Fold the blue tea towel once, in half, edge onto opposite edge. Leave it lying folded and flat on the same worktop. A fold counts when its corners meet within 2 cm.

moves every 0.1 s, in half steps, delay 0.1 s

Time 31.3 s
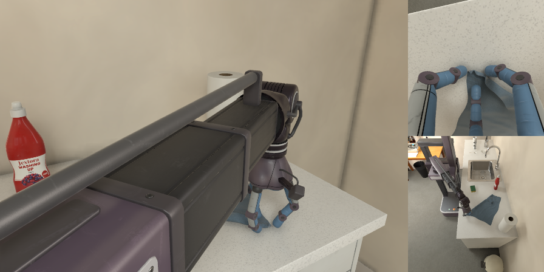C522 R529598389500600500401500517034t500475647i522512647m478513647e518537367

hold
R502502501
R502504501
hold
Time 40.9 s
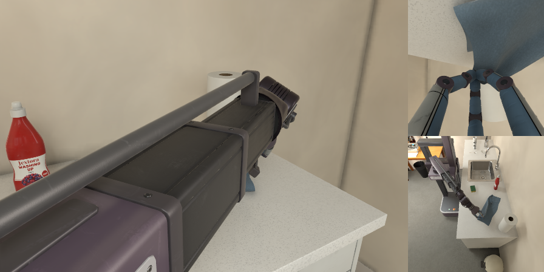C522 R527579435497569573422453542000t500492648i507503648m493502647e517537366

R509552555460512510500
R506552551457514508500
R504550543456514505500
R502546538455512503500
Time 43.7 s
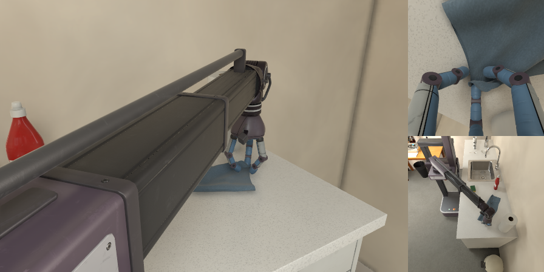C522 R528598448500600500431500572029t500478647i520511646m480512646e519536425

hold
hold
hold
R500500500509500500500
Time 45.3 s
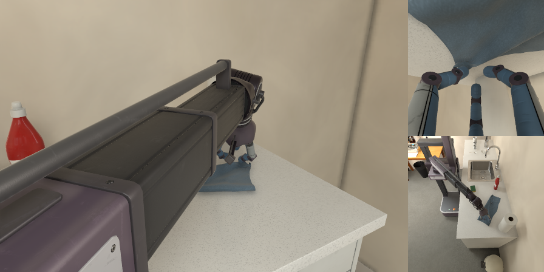C522 R518587446504582557428462558028t500478647i519511647m481511647e509536389

R371486477509490491500
R367498477499490493500
R367506477495490493500
R367508477492490493500
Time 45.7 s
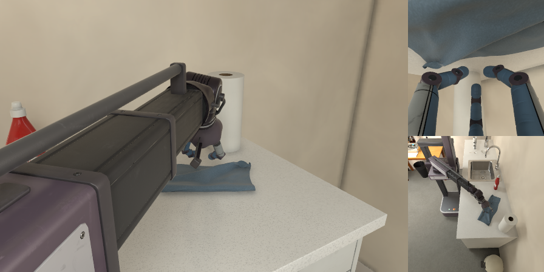C522 R497584443504578562423463552028t500478647i519511647m481511647e490536381

R367510477492490493500
R367508477494490494500
R371506477494492494500
R392504481496492495500
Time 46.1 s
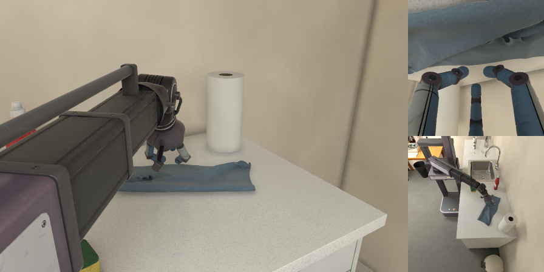C522 R476586440504580560419467549028t500478647i519511647m481511647e472536378

R419502485
R452500492
hold
R492500498
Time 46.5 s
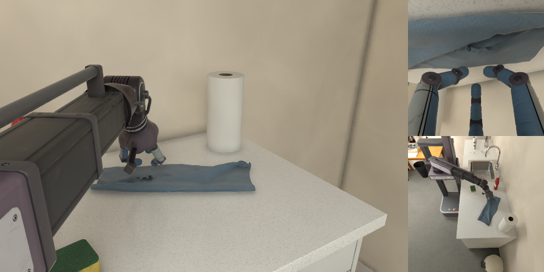C522 R463586437504581559417470547028t500478647i519511647m481511647e459536376

R498500499
hold
hold
R502502501497494496500t500495500i504503500m496502500
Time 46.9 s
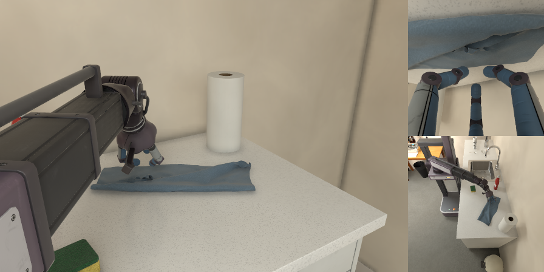C522 R462586437504581559417470547028t500478647i519511647m481511647e459536376

R503504504496486491500
R504508505493476484500m496502500
R503510506491468479500
R505512507487464477500
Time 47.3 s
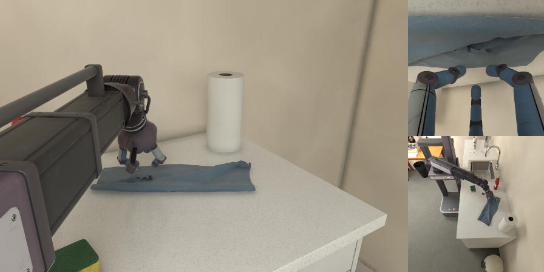C522 R463587438503582557412475541037t500473647i523514647m477513647e459536377

R505512507487462477500
R505512507487462477500
R505512507487462477500
R504516505483466481500
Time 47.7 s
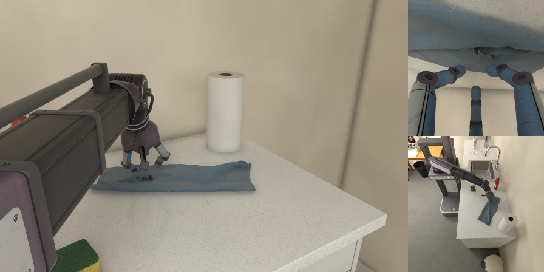C522 R463589439503586552403489523038t500473647i523514647m476514647e460536381

R504520505478472486500
R503526504470482493500
R501530503462490498500
R501530503456496501500
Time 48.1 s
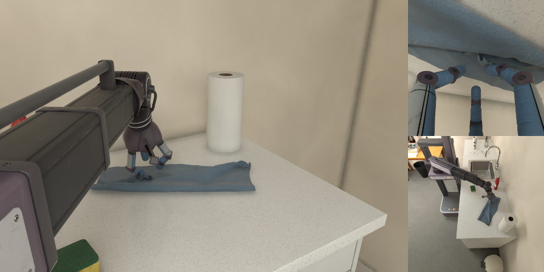C522 R464593439502591541400499509038t500473647i523514647m476514647e461536388

R501526503453500502500
R502522501452500504500
R500514500453500502500
R500508500461500501500
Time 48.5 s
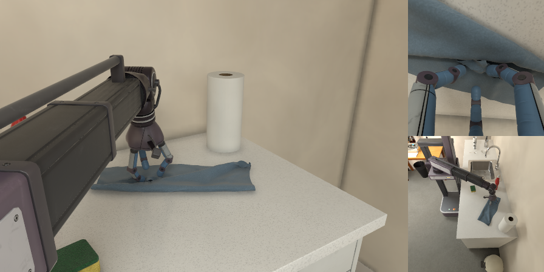C522 R464597439501599517400500508038t500473647i523514647m476514647e461536401

R500504500470500502500
hold
hold
hold
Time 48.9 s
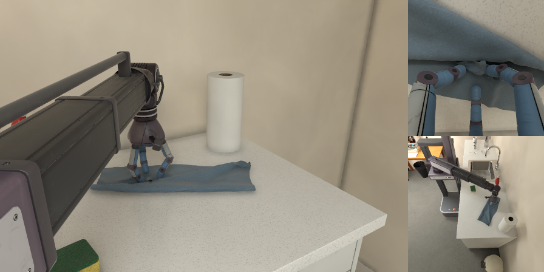C522 R464598438500600501400500508038t500473647i523514647m476514647e462536412

hold
hold
Rt500506500i496497500m505497500
R501500498
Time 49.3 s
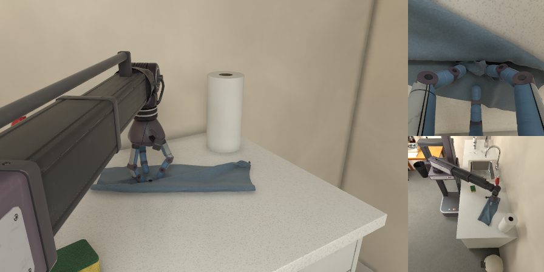C522 R464598438500600500400500508038t500473647i523514647m476514647e462536413

R499500497t500506500i496497500m505497500
R500500496t500506500i496497500m505497500
R500500496t500506500i496497500m505497500
R498500495t500506500i495498500m505497500
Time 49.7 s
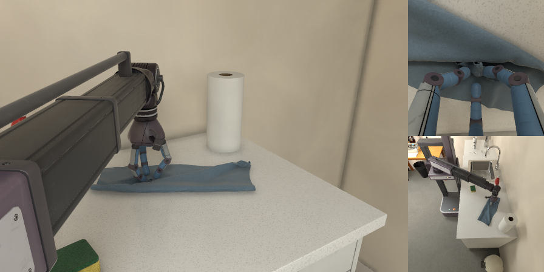C522 R464598438500600500400500508023t500482647i518510647m483510647e462536413

R499500493t500506500i495498500m505497500
Rt500506500i495498500m505497500
R501500494t500506500i495497500m506497500
R500500496t500506500i495497500m506497500
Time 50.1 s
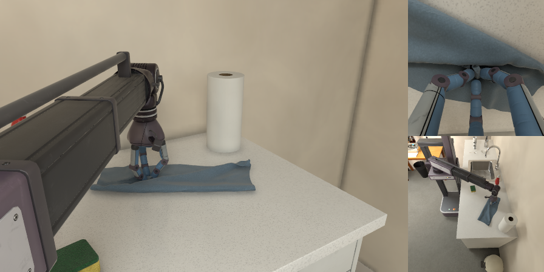C522 R464598437500600500400500508010t500489647i513508647m489507647e462536412

R499500493t500506499i495497499m506497499
Rt500506499i495497499m506496499
Rt500507499i495496499m506496499
Rt500505499i494496499m507496499
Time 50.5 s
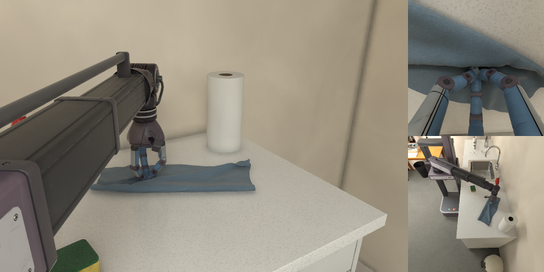C522 R464598436500600500400500508002t500494648i510507648m493504648e462536411

Rt500509495i490493494m511494493
Rt500522487i475484482m526485480
Rt500532477i464478467m537479464
Rt500534474i461476462m539477459
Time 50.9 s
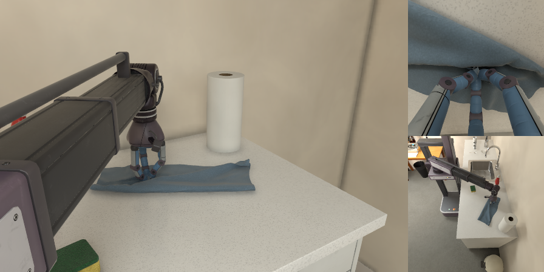C522 R464598436500600500400500508000t500495648i509507648m494503648e462536411

hold
hold
hold
hold
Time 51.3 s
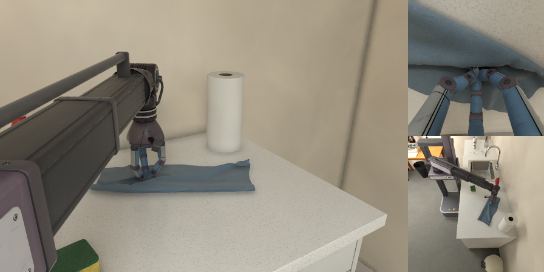C522 R464598436500600500400500508000t500495648i509507648m495503648e462536411

hold
hold
hold
R501500498509500500500
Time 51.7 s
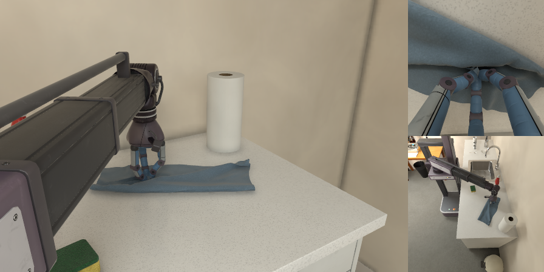C522 R464598436500600500400500508000t500495648i509507648m495503648e462536411

R499500497518500501500
R499496497531500501500
R496490498540500502500
R496482500546500503500
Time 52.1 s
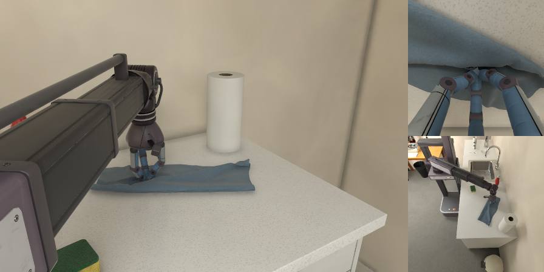C522 R463598436500599511400499508000t500495648i509507648m495503648e462536406

R493474501549500502500
R490468501551500503500
R487464499549500502500
R488466498540500502500
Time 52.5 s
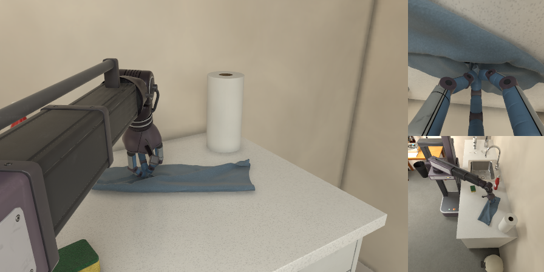C522 R462594437498593537400495507000t500495648i509507648m495503648e462536391

R489470499531500501500
R494480499i462476462
hold
R500494500504500500500
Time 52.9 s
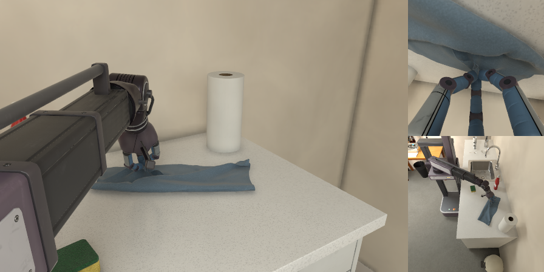C522 R461589437498586551400494507000t500495648i509507648m495503648e460537381

R500498500
hold
hold
hold
